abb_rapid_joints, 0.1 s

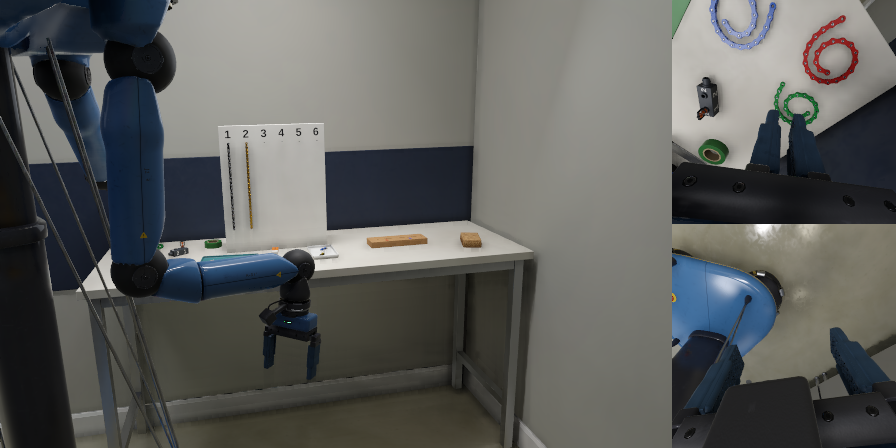R joints 12 -12 99 -2 -96 -36, 318 -274 726, -15 -1 -99, 40 -91 -5, 94. L joints 58 39 61 8 -101 -53, 411 687 904, 12 -9 -99, -5 99 -9, 13. Torso joints 697. Base. Camera -299 -1099 1283, 66 71 -23, 73 -68 -2
T_ROB_R: MoveAbsJ [11.8,-11.9,99.3,-2.3,-95.7,-35.8], vmax, fine, tool0;
T_ROB_R: g_MoveTo 94.0;
T_ROB_L: MoveAbsJ [58.2,39.3,61.1,8.4,-100.9,-53.2], vmax, fine, tool0;
T_ROB_L: g_MoveTo 13.4;
Set_torso [697.1];
Set_base [0.0,0.0,0.0];

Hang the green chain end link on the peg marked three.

T_ROB_R: MoveAbsJ [11.8,-12.0,99.4,-2.3,-95.7,-35.7], vmax, fine, tool0;
T_ROB_L: MoveAbsJ [54.1,39.6,53.2,3.6,-93.1,-62.0], vmax, fine, tool0;
Set_base [-0.1,-0.1,0.0];
